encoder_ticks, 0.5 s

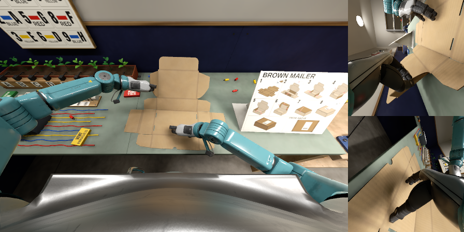R joints 16 32 -52 119 26 -55 -29, 353 -47 16, 43 -3 -90, 15 99 4, 96, tips 15 -12 123, 21 100 126, 4 106 125. L joints 65 44 -83 82 -39 29 51, 554 115 128, 66 -37 -65, 30 93 -23, 2, tips 16 -30 124, 19 -47 124, 7 -48 125. Torso joints 473. Base. Head 0 57. Camera 93 0 566, 54 0 -84, 0 -100 0
2228,2407,1453,3406,2339,1422,1716,96,15,-12,123,21,100,126,4,106,125,2783,2551,1109,2983,1599,2374,2627,2,16,-30,124,19,-47,124,7,-48,125,473,0,0,2048,2049,2699

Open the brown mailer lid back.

2221,2407,1450,3382,2338,1436,1714,86,28,-4,125,22,90,128,4,106,125,2784,2549,1108,2981,1599,2375,2629,37,15,-15,124,20,-68,125,6,-67,125,472,0,0,2048,2049,2699
